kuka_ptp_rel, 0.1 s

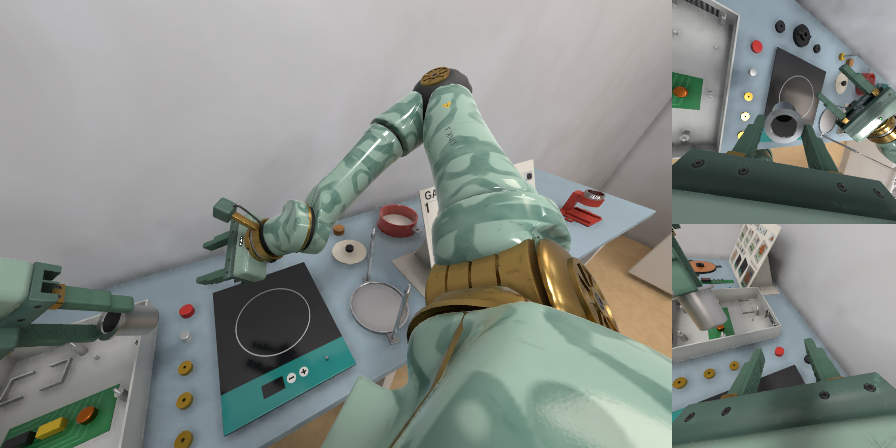R joints -38 122 28 140 12 -43 92, 497 -188 202, 78 42 -46, 60 -70 38, 56. L joints 100 23 -80 96 127 -81 68, 483 -40 233, -3 -56 -83, -44 -74 51, 52. Torso joints 289. Base. Head -56 37. Camera 135 -72 518, 44 -66 -61, -83 -56 0

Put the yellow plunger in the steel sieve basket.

R: PTP_REL {A1 3.02, A2 1.37, A3 -2.38, A4 -0.69, A5 8.28, A6 -2.56, A7 1.15}
L: PTP_REL {A1 2.40, A2 1.92, A3 -1.30, A4 4.38, A5 1.35, A6 -2.13, A7 2.91}
L: GRIP(46.0)
